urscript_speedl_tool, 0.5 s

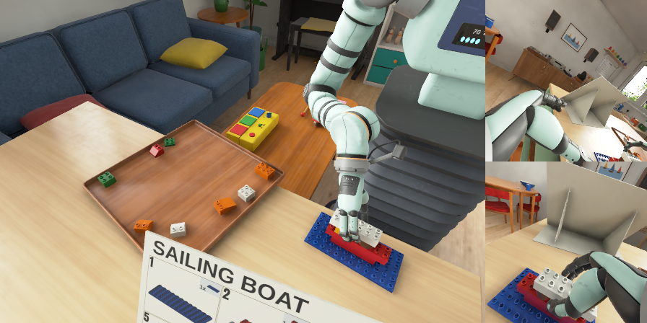R 238 471 287, 37 89 -26, -59 1 -80, 42, tips 13 12 104, 18 67 105, 4 67 105. L 562 397 112, -89 16 43, 43 -5 90, 81, tips 13 10 103, 18 -89 104, 3 -89 105. Base. Camera 549, 0 70 71, 100 0 0

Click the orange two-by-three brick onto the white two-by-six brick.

speedl(in_tool([-0.050, -0.025, -0.100, -0.01, 0.00, 0.02]), a=5) # right
rq_move(121) # right
set_thumb([-0.002, 0.001, 0.000]) # right
set_index([0.000, 0.000, 0.000]) # right
set_middle([0.000, 0.000, 0.000]) # right
speedl(in_tool([0.000, 0.000, 0.000, 0.00, 0.00, 0.00]), a=5) # left
rq_move(0) # left
set_thumb([0.000, 0.000, 0.000]) # left
set_index([0.000, 0.000, 0.000]) # left
set_middle([0.000, 0.000, 0.000]) # left
set_base([0.000, 0.000, 0.000])
